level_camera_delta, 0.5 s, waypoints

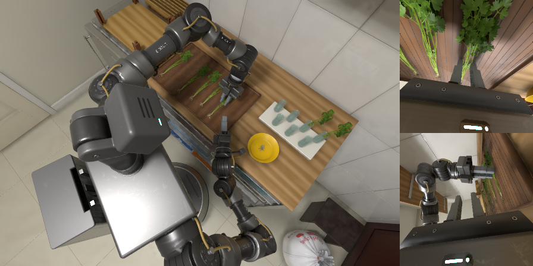R 112 800 372, 7 0 100, 0 100 0, 22. L 130 898 524, -25 94 -25, 70 0 -71, 18. Base. Camera 919, 0 93 36, 100 0 0

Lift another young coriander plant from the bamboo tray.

R500500500500500499500 L510425495499484500499 B500500500
